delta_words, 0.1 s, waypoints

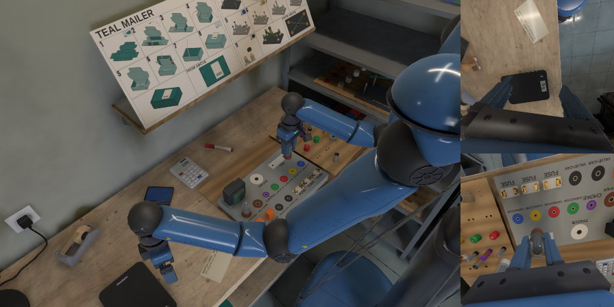R 161 910 858, 0 100 0, -72 0 -69, 28. L -231 834 387, 0 100 0, 40 0 -92, 94. Base. Camera 1880, -5 73 68, 100 7 0

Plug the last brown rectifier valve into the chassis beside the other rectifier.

R left 32 down 7 near 53 tipaway 0 close 28 L right 0 cw 1 B501500500
